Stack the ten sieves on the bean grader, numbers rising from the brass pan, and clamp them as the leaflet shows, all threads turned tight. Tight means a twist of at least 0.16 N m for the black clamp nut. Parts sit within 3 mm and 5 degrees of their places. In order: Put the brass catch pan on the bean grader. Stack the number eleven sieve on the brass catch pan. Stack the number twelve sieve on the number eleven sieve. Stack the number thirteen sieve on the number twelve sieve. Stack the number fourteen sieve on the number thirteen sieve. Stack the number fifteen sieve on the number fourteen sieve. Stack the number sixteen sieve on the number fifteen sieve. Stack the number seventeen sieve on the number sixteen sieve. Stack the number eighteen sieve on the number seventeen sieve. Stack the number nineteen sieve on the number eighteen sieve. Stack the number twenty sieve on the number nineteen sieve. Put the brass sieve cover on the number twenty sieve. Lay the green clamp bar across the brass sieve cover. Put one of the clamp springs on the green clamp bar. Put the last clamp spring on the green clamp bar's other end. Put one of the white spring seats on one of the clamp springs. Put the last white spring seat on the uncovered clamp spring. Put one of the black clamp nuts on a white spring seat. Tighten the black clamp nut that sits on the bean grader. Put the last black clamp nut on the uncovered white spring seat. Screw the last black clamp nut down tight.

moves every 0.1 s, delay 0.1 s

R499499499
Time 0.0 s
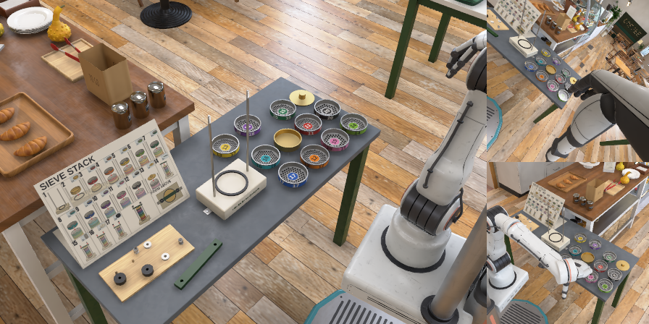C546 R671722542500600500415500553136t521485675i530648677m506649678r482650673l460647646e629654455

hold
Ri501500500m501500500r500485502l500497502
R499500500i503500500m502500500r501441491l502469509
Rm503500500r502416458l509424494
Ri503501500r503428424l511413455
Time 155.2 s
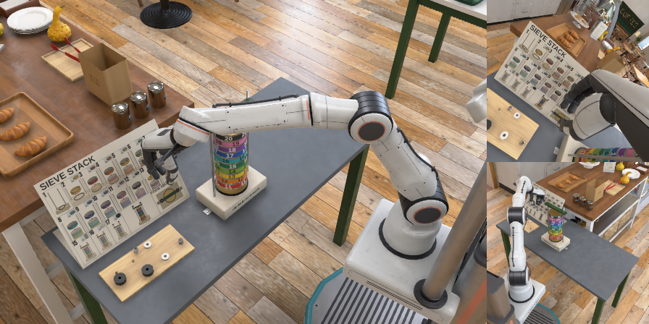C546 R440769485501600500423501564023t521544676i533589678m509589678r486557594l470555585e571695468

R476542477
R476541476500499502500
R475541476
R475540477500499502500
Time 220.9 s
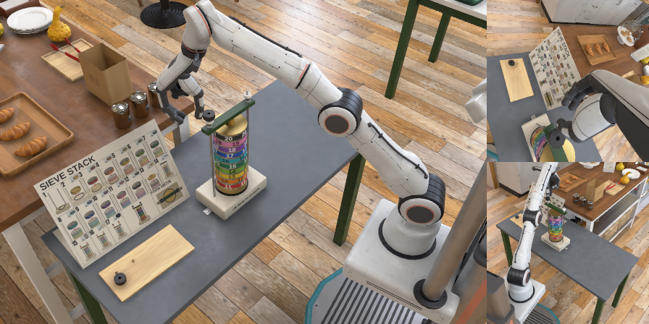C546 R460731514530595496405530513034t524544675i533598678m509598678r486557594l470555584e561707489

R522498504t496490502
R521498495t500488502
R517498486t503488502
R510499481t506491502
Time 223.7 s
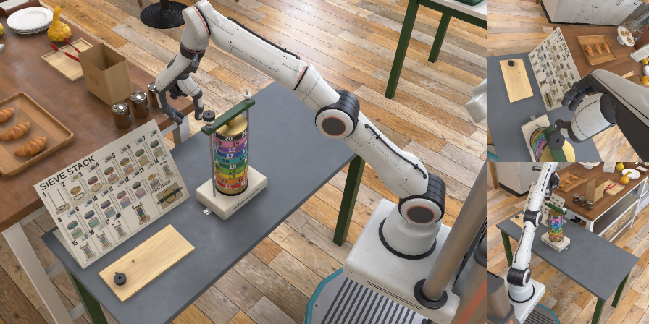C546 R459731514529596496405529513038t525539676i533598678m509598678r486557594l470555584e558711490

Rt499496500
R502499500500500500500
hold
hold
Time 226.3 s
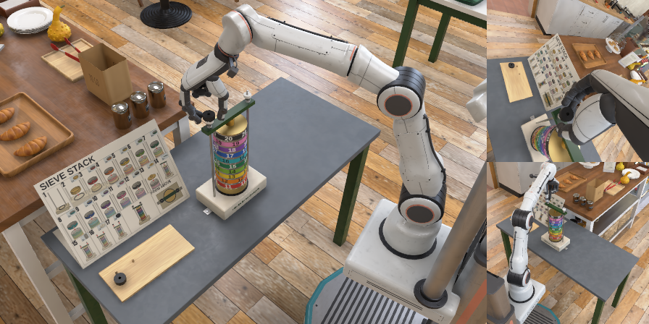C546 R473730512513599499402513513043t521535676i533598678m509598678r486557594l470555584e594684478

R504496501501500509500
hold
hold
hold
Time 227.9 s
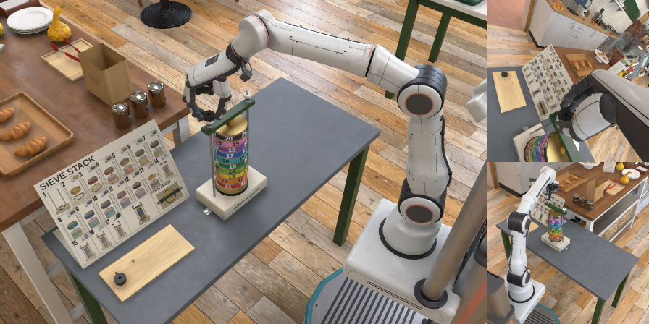C546 R473729512500600500401500514027t521541677i534589678m509591678r486557593l470555584e603681476

R502499500501532500500t503521494i498489497m500488496r500500496l501501496
R502499500501534500500t505520495r500500496
R502499501501536500500m499487495r500500496l501501497
R502499501500537499500t508520495m499486495r499501496l500501497
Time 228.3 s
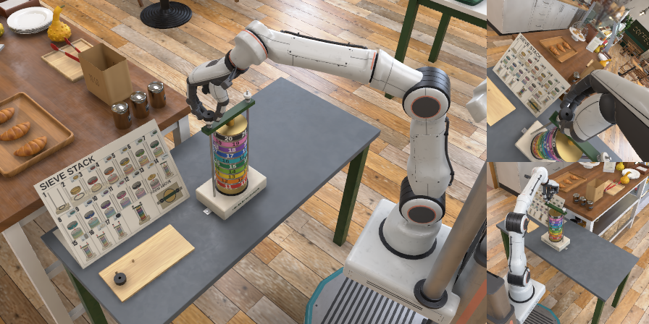C546 R473729511499600499416500554025t517543676i534587678m509591678r486557587l470557579e604680473

R502499501500537499500
R502499501501537499500t510519495r499501496l500501497
R503499502501528499500
R504499502500513498500t516519495m499485494r500501497l500501497
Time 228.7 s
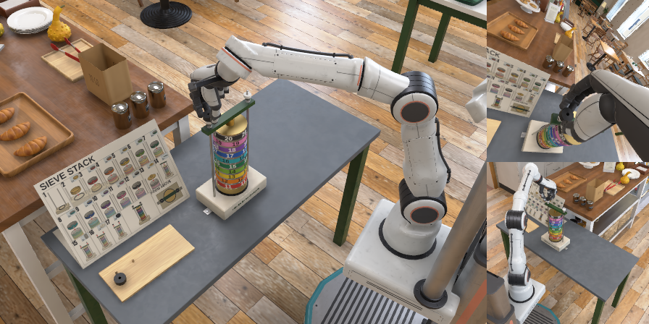C546 R473729511498600500456499590024t512544675i535586678m509592679r486558583l470558575e595683471

hold
Rt515521494i497489496m499488495r500502498l500501498
hold
Rt516521494i497488496r499502499
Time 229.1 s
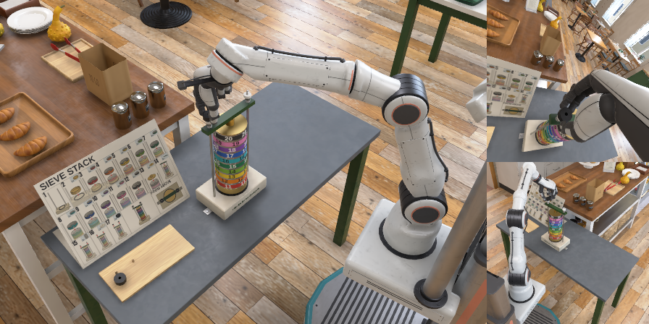C546 R473729512499600500466500594024t515543676i534587678m509589678r486559580l469559573e592684471

Rt512515497i498492498m499492497
Rt503504499i500497499m500498499r500499500
R501498500t500499500i500501500m500501500
Rt500498500i500501500m500501500
R502498500500497500500t501498500i499502500m500502500
R502499500500483500500t501498500i500502500m500502500
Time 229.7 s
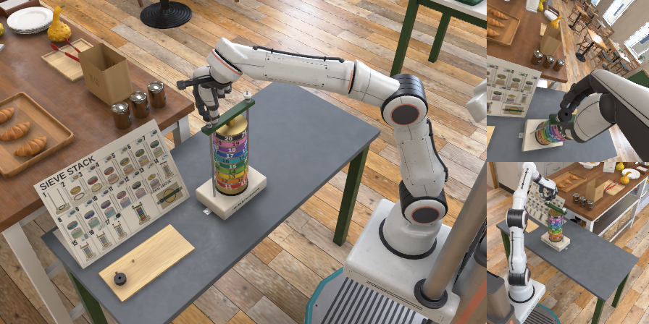C546 R473729512500600500466500594028t513541676i535589678m509591678r486559580l469560572e591684471

R502499500500468500500t502494500i500508499m500506499r500499503l500499502
R502498500500461501500t504494500i500509499m500507499r500497504l501496504
R502498501500460502500t505496501i499506500m500505500r500499508l500498506
R502498501500463502500t505499500r500499506l502497506
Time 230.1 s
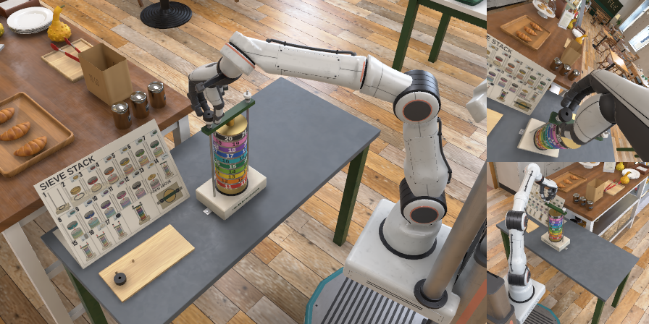C546 R473729511501600500432501573039t516536676i534596678m509597678r486558582l469558574e600681472

R502498501500466502500t503500500l501499508
R502498500499468502500t502500500r500500503
R502498501499468502500r500500503
R501498501499468502500r500500503l500500502
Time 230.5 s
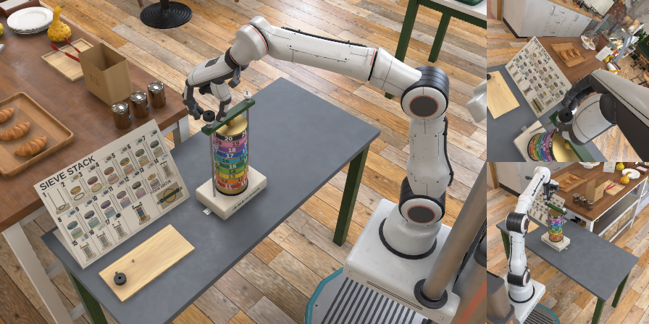C546 R473729511501600501404501529043t521535676i533598678m509599678r486557589l470555583e604680474

R501498501499467501500r500500503
R501499500499467500500r500500503
R501499500499465500500
R501500501499464501500t500501500i500499500m500498500
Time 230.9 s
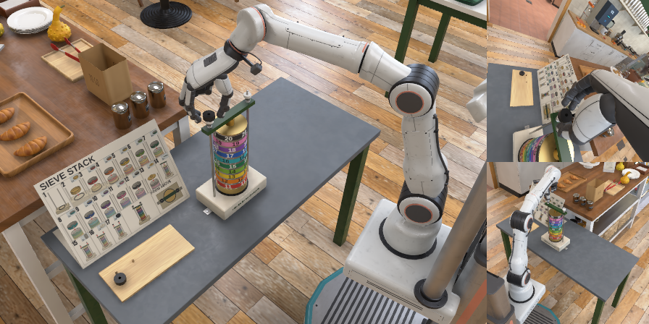C546 R473728511500600501402500480043t521534676i533598678m509599678r486557593l469555585e598683480

R502500502499474500500t500506500i500493500m500493500
R502500502498489500500t500511500i500488500m500488500
Rt500507500i500493500m500497500
Rt501504499i500500499m500499499r500500499l501500499
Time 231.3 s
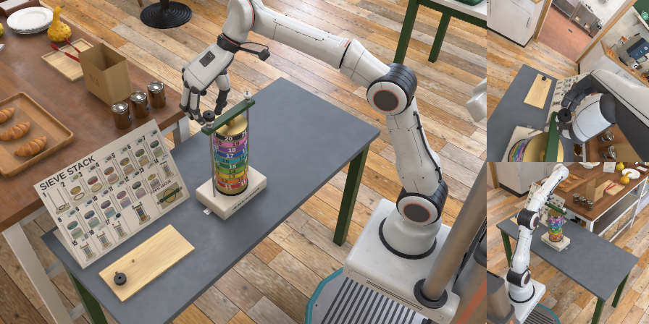C546 R473729512499600501416500446032t521539677i534592678m509592678r486557594l469555585e589687486

R501500500500500499500t501510497i499498498m500497497r500500496l501501496
Rt502518494i499493497m500492496
R501499499500510500500r500500496l501501496
R501499499500525500500t501519495i499490498m499491498r500500496l501501496
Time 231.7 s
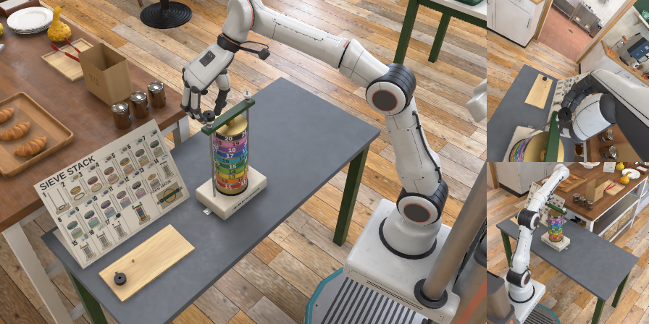C546 R474729512500600500416500446027t522542676i533591677m509590677r486557590l470556581e588687487

R501499499500533501500m499492498r500500496
R501499500500535501500t505518495i498492498m499491497r500501496l500501497
R501499500501534501500t509519495i498494498m500490496r500501496l500501497
R501499501502533500500t509514497i499497499m500491497r499501496l500501497
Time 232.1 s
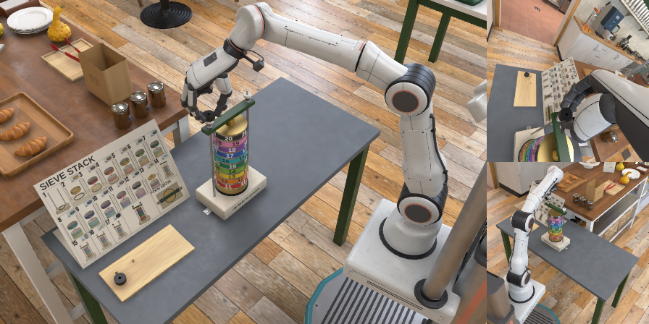C546 R474729511500600499401500486025t516543676i534587677m509592678r486557586l470557577e598682479

R502499501501533500500t509513497i499498499r499501496l500501497
R502499502501533500500t509515497i499496499m499490496l500501497
R501499501501533500500t510518496i498492498m499489496r500502498
R501499498501534500500m499491496
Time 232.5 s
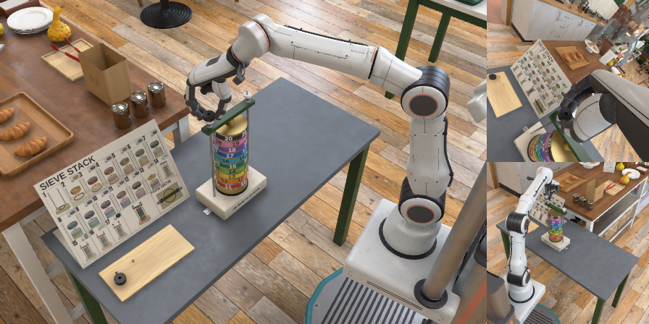C546 R474729512500600499404500529026t517543675i534590678m509590678r486558581l469558574e604680474

R500499498501535500500t510518495i498490497m500492497r500502499
R500500498501535499500t513518495m500494498r499502499
R500500499500536499500
R500500499500536499500
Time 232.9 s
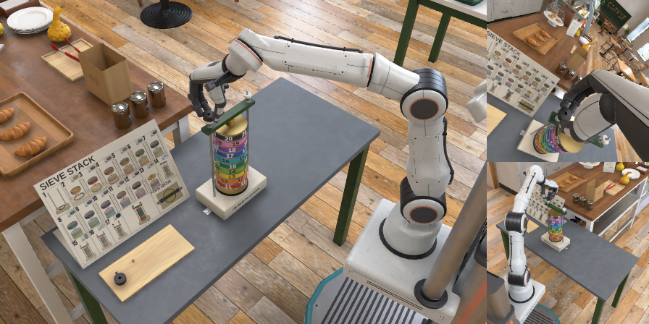C546 R474729512499600500434499576025t518544676i535590678m509589677r486560580l469559572e601681472

R499500498500535499500
R498500498500535498500
R498500498499534498500t516518495i497491497
R498500498499533498500t510517496i498492498
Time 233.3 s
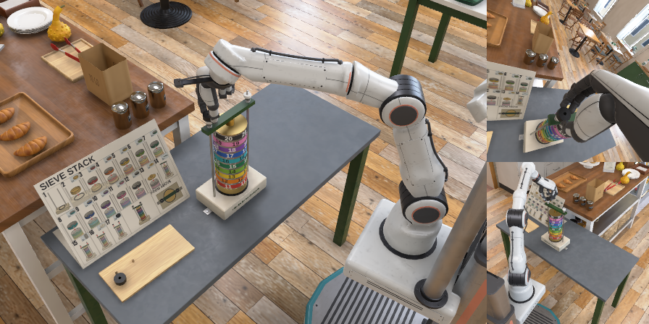C546 R474729512498600501482499598022t513544675i535589677m508587677r485561580l469559572e588685471

R498500499499530498500
R496500498499519499500
hold
hold
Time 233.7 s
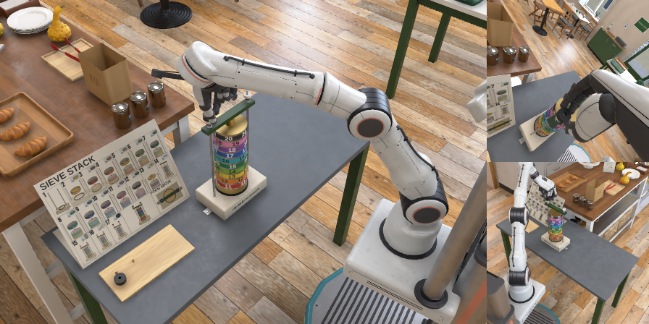C546 R474729512498600501521499598019t506547674i534589677m508586676r485561580l469559572e572694471

hold
Rt508507499i499496499m500498499
R498499499t500501500i500499500m500499500
Rt500499500i500501500m500501500
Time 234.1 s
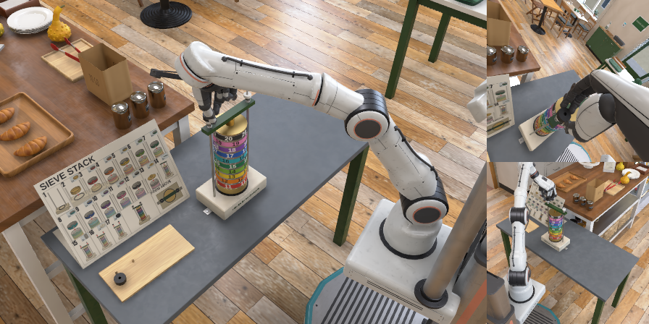C546 R474729512499600501521499598019t506547674i534589678m508587676r485561580l469559572e571695471

R499499499499498500500t501498500i500502500m500501500
R500500499499488499500t502498500i500502500m500502500
R501500499499476499500t502498500i500503500m500502499
R502499499499469500500t508491501i500507500m500508500r500500504l501498504
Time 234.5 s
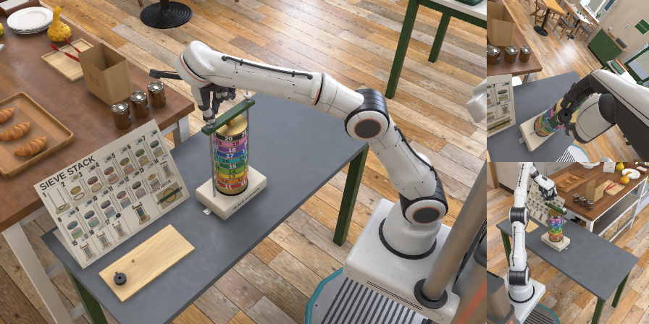C546 R473728512500600501515499599025t505544674i534591678m508590677r485561580l469559572e573694471

R502499499499465501500t512490502m501510500r500499506l500498504
R502498499499462502500t513492502m501509501r501495507l501498508
R503498499499460502500t508498501m500502501r500498508l501498506
R503498500500468503500t505507501i499495500m500495501r500498509l501499508
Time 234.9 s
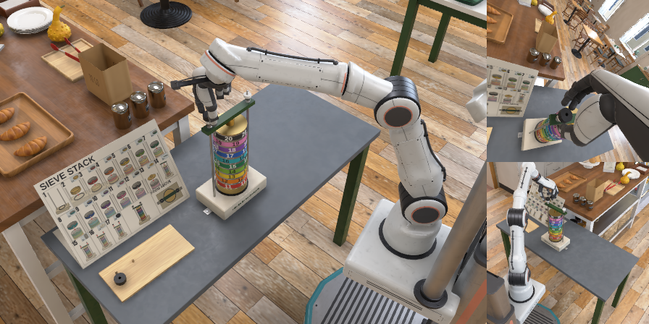C546 R473729512502600500464500593043t516534676i534598678m509600677r486559585l469557577e590685471

R503499500500484503500t502512500i499489500m500489500r500500506
Rt501511500i500489500m500488500
Rt501501500i500500499m500499500l501500500
R502500500t502507497i499499498m500500498r500501497l500500497
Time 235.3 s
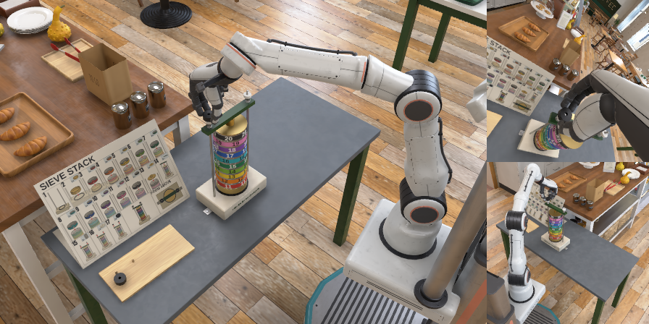C546 R473729511500600500439500579028t520541677i534591679m509591678r486557594l470556585e599682472

Rt502516495i498495497m500497497r500500496l501500496
R502499500500503500500t502519495i499492498m500493497r500500496
R501498501500510500500t502517496r500500496l501501496
R501499501500516500500t502517496i499490498m499492498r500500496
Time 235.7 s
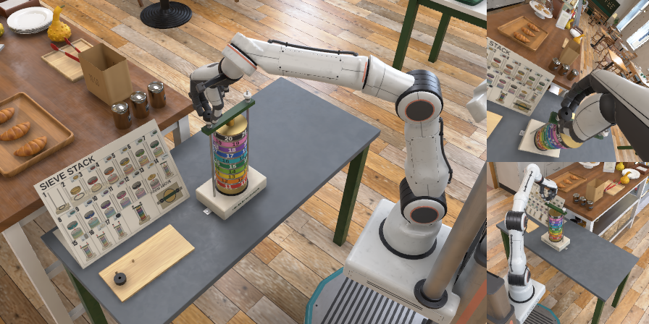C546 R474729511500600500440500580027t521544676i533592677m509591677r486557590l470556581e599681472

R501499501500519500500t504518495r500500496l501501497
R501499501500516500500r500501496l500501497
Rt507518495m500492497r500501496l500501497
R501499501500502499500
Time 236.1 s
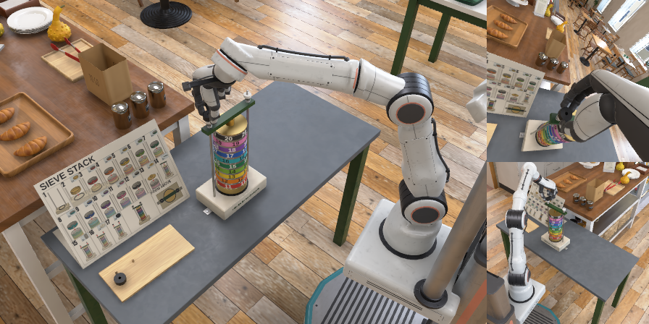C546 R473729511499600500461499592026t516544676i534590677m508591677r486557585l470557577e594683471

Rt509519495r499501496l500501497
hold
R502499501500505500500
R501499501500512500500t510519495r500502499l500501499
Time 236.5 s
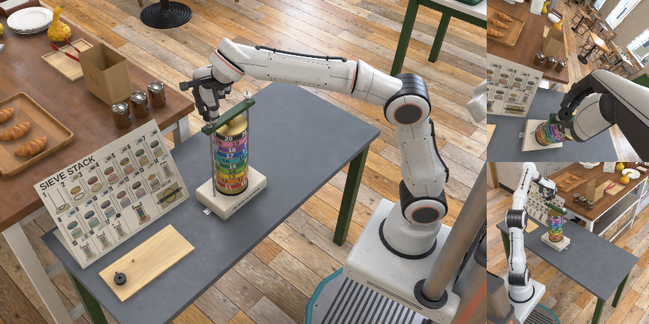C546 R473729511499600500462499593026t516544676i534589677m509591677r486558581l469559574e593684471

R501499501499517500500
R501499501499519500500t512519495r500502499
R501499500500516500500
R501500500500509499500
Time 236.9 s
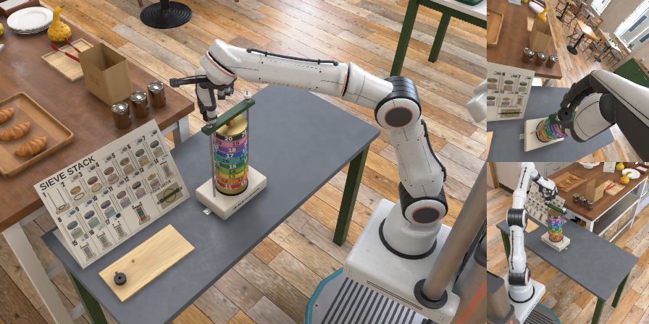C546 R473729511499600500482500598026t517543676i534589677m509592677r486560580l469560573e587686471

hold
Rm499489496r499501499
hold
Rt504510497i499496499m500494498
R502499501t500501500i500499500m500499500r501500500
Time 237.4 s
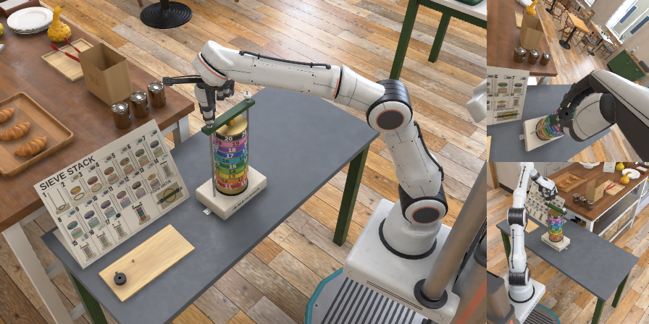C546 R473729511499600500489500599025t521544676i534589677m508592677r485561579l469560573e583688471

R502498501t500499500i500501500m500501500
Rt500499500i500502500m500502500
R502495500t501499500i500503500m500502500
R502487500500500500500t501498500i500503500m500503500
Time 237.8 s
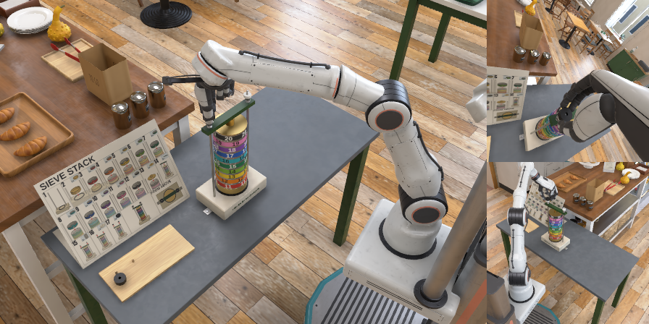C546 R473729511500600500490500599030t520542676i534591677m509594678r487561580l469560573e583688471

R498482501500498500500t501495500i500504500m500504500r499499501l500500501
R493482503500495500500t500493500i500506500m500505500r499499502l500500504
R487488502500492500500t500494500i499506500m500503500r500497509l501497507
R482497498500489500500r500497507l502495506
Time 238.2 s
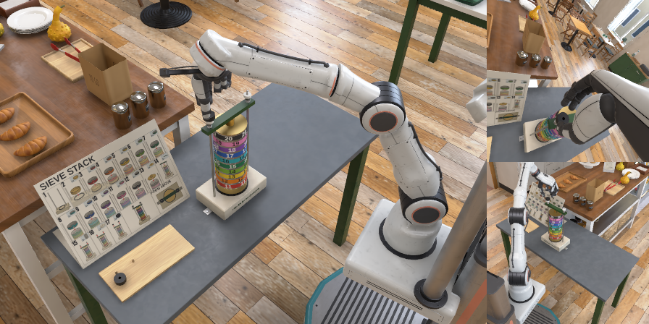C546 R471722512500600500485500599040t521536676i534596677m509599678r486560581l468559575e580689471

R478508491500486501500r500496506l501497506
R474519482500483501500r500498504l501498504
R472528475500482501500r500500503
R472533470500482502500r500500503l501500503
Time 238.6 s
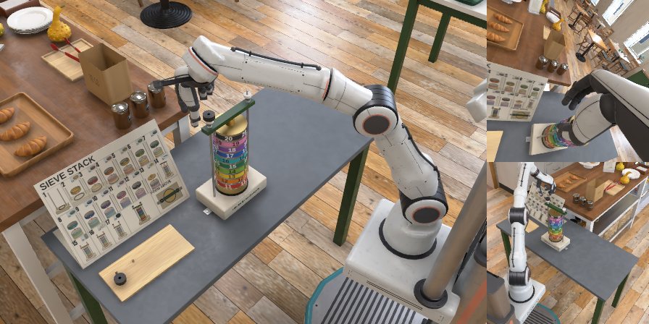C546 R460727506501600500464500593044t521534676i533599677m509599678r486555590l470555582e576692471

R473535468500482502500r500501502
R475534467500482502500r500501502
R474536467499482502500r500501502
R474536467499482502500
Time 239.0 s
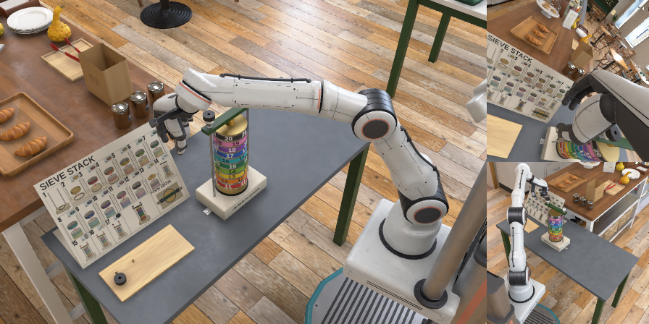C546 R448743493502600501440500580044t521534676i533599677m509599678r486556593l470555585e575692469

R475536468499481502500
R476535468499481502500
R475536469499481502500
R475536470499480502500
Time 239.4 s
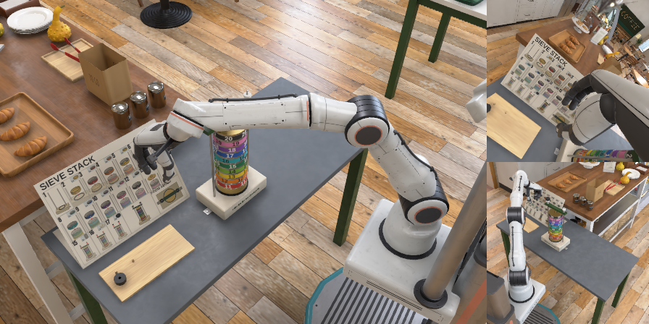C546 R437759479502600501420501560044t521534676i533599677m509599678r486557594l470555585e570695466

R476537470499480502500
R477537469499481502500
R477538469499482502500
R477539469498482502500
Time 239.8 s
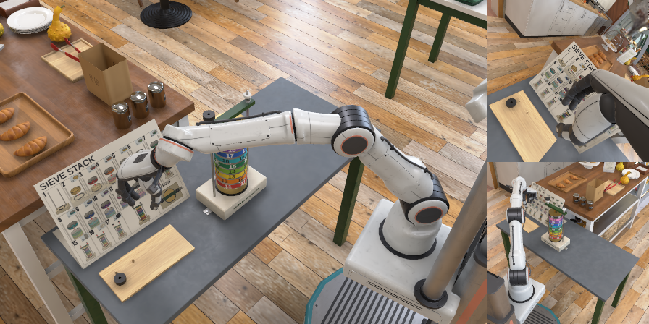C546 R426775466502600501406501535044t521534676i533599677m509599678r486557594l470555585e563702465

R477540469498482502500
R478539468499482502500
R479539466499481502500
R480538466498481502500
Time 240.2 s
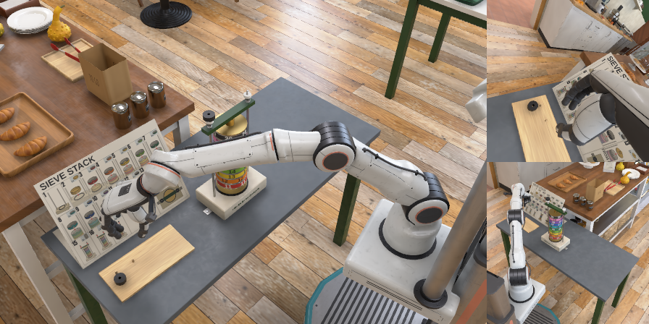C546 R416793452502600502400501507044t521534676i533599677m509599678r486557594l470555585e553713463

R482537469498482502500
R486535473498485502500
R490531479498489502500
R494524488498494502500
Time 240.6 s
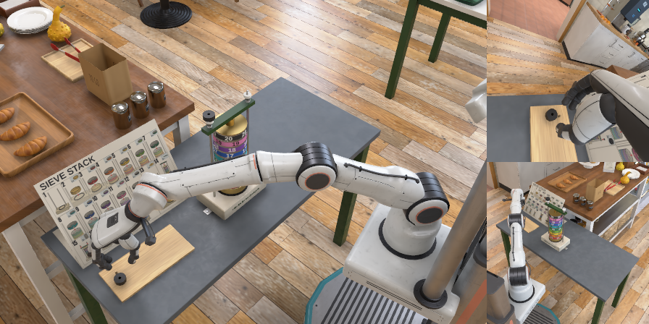C546 R409809439501600501402501483044t521534676i533599677m509599678r486557594l470555585e544728460

R498515495499497501500
R500506498499499501500
R501500499
hold
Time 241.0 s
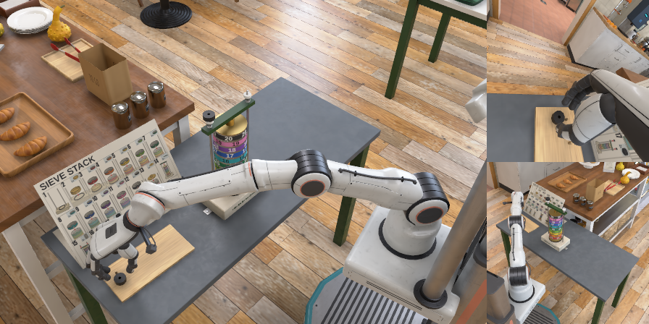C546 R408815437500600501402500478044t521534676i533599677m509599678r486557594l470555585e541734460

hold
hold
R501507499
R501515499
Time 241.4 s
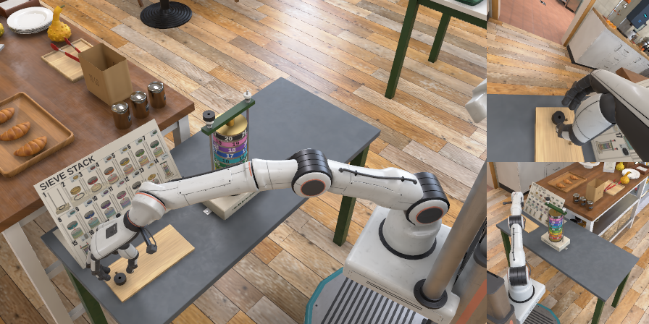C546 R408815437500600500402500479044t521534676i533599677m509599678r486557594l470555585e541733460

R502520499
R501517500t500502500m500498500
R501510500t500508500i500494500m500492500
R501503500t500511500i500490500m500489500
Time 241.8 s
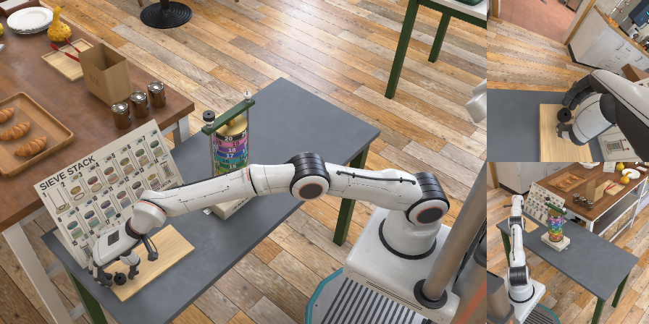C546 R408823437500600500402500479043t521535676i533599677m509598678r486557594l470555585e540736460

Rt500505500i500490500m500495500
Rt500503500i500497500m500496500
Ri500501500m500499499
Rt501507499i500500499m500497499r500501497l500501498
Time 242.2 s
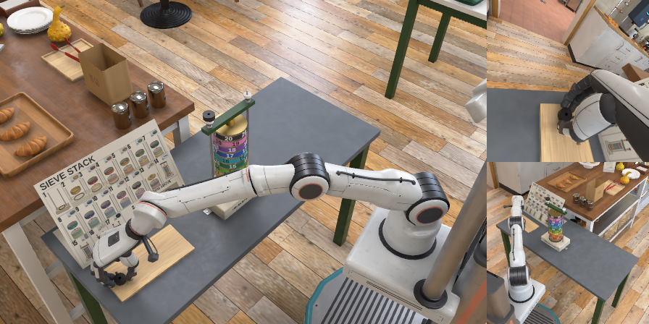C546 R408824437500600500402500479029t521541677i534591678m509591678r486557594l470555585e540736460

Rt501509498i499498500m500496499r500500496l501500496
Rt501506498m500497499r500500496l501500496
R501497501t501507498i499496499m500495498r500500496l501501496
R502490501t501507498r500500496l501501496
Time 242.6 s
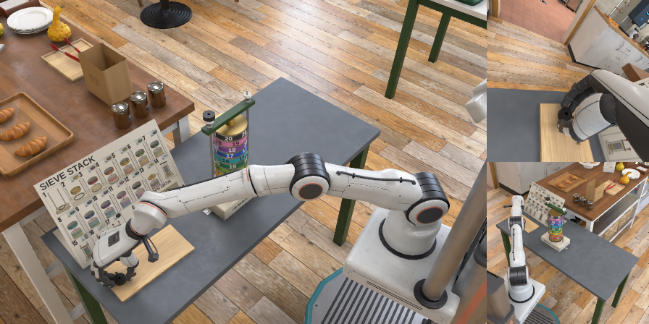C546 R408824437500600500402500479028t521543676i533592678m509591678r486557590l471556581e540736460

R503480504r499500496
R507469512500498501500t500509498i500496499m500495499r499501496l500500497
R511463521500497500500t500510498r499501496l500500497
R516461532500496500500i500495499m500494498r500501496l500501497
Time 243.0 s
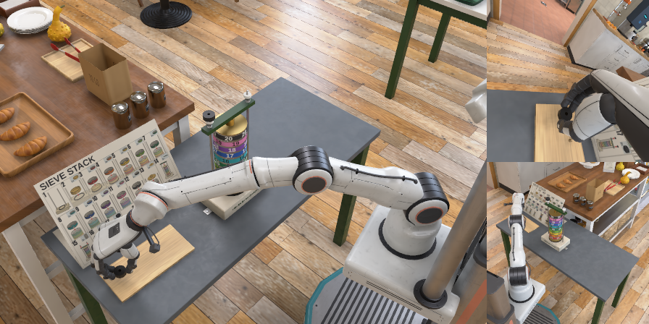C546 R409815440499600500403499477027t522542676i533591677m509590678r486557585l470557577e542731461

R519463538500494499500t500511497r500501497l500501497
R521464542500494499500r500502498
R522465542499494499500i499495499r500502498l500501498
R523465541499494499500
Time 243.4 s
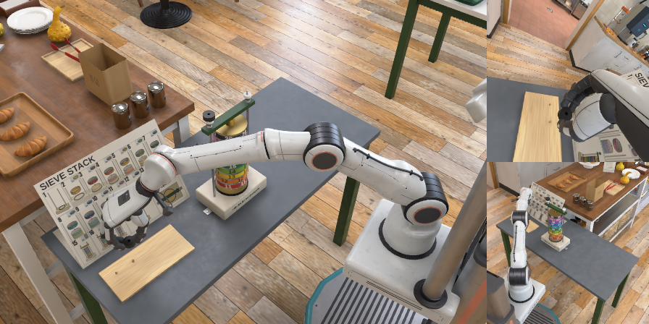C546 R417799456499600500405499469027t521543676i534591678m509590678r486558581l469558573e549718468

R523465541500493499500r499502499l500501499
R523464540500493499500
R523464540500494499500
R524464540500494499500
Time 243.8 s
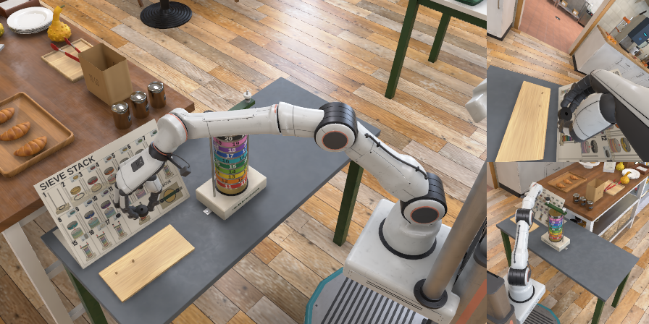C546 R425784474498600500408498460027t521543676i534591678m509590678r486560580l469559572e556709477

R524465539500494498500
R524465539500493498500
R524465541500493499500
R525465541500494499500
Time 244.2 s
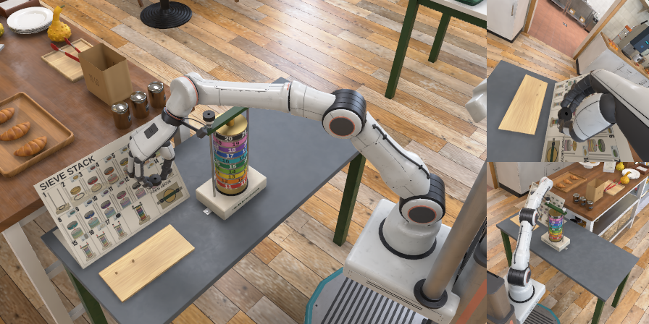C546 R435769491498600500413499451027t521543676i534591678m509590678r485560580l469559572e562704483

R526466540500494498500
R527466539500494498500
R529468539500494499500
R532469537500494499500
